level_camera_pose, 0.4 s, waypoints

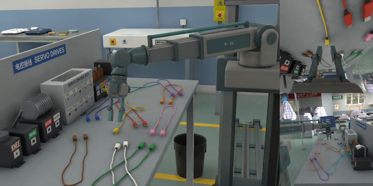R -112 480 1238, -11 93 -36, 95 0 -31, 26. Base. Camera 537, -1 30 96, 100 4 0
R472620560489593464595500469026 B500500500

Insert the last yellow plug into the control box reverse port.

R472629559489593464595500470026
